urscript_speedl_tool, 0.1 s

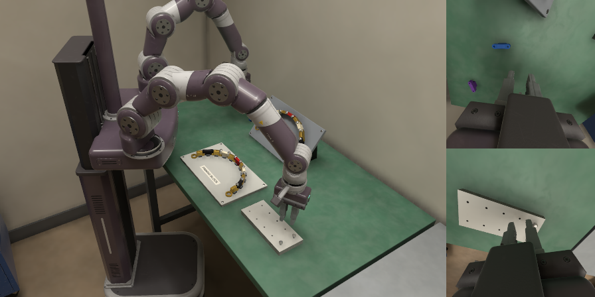R 199 835 806, -1 100 0, 88 1 -47, 22. L 68 798 1458, 0 100 0, -77 0 -64, 26. Base. Camera 1753, 0 59 81, 100 -1 0

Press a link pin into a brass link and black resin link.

speedl(in_tool([-0.065, 0.092, 0.075, 0.00, 0.00, 0.00]), a=5) # right
rq_move(196) # right
speedl(in_tool([0.000, 0.000, 0.000, 0.00, 0.00, 0.00]), a=5) # left
rq_move(184) # left
set_base([0.000, 0.000, 0.00])
